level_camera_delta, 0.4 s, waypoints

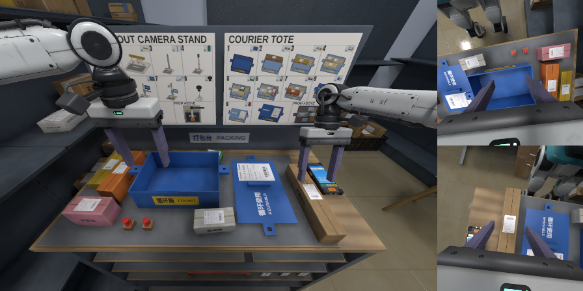R 322 381 313, 0 92 -39, -100 -1 -1, 87. L -191 275 283, 0 100 0, -100 0 3, 88. Base. Head 0 38. Camera 505, 0 62 79, 100 0 0

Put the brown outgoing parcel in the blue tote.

R502516509498499499500 L353556499500504500501 B500500500
